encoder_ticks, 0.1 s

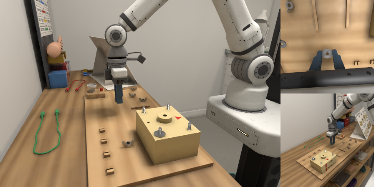R joints 10 27 104 0 48 -9, 571 -94 76, 0 0 -100, 2 100 0, 26. Torso joints 467. Camera 692 520 328, -30 -89 -35, -95 32 0
2167,2358,3234,2050,2598,1943,26,467

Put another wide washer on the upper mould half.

2114,2317,3260,2052,2618,1996,17,467
